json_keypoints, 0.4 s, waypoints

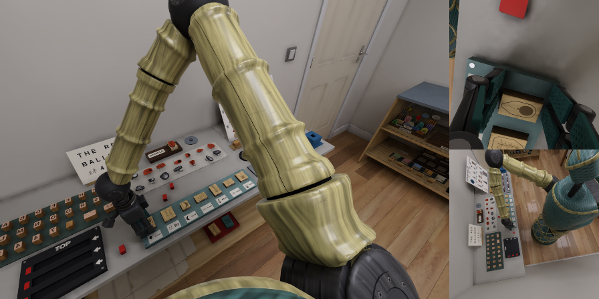R 575 -62 31, -1 -10 -100, 99 -12 0, 58. Base. Head -40 40. Camera 115 -55 683, 59 -49 -64, -64 -77 0
{"arm": {"points": [576.5, -50.5, 150.1, 536.6, -57.9, 30.6, 614.1, -67.0, 30.7]}, "base": [0.0, 0.0, 0.000], "head": [-0.696, 0.701]}

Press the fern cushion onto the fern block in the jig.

{"arm": {"points": [578.6, -55.5, 164.7, 538.6, -61.3, 45.1, 616.1, -70.4, 45.1]}}
